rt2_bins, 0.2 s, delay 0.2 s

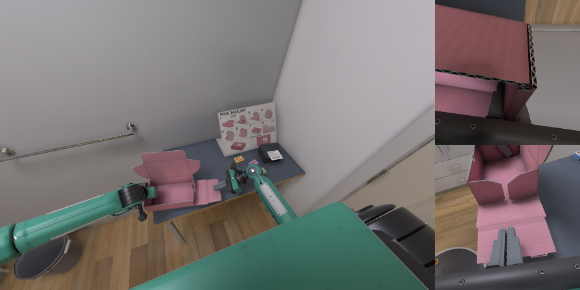R 470 -138 880, 17 85 -50, 98 -20 0, 1. L 560 177 871, 50 -8 -86, 19 98 1, 9. Base. Camera 131 -26 1556, 66 -23 -72, -33 -94 0

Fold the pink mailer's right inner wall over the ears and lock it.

0 126 119 125 125 128 128 255 128 128 128 128 128 128 255 128 128 128
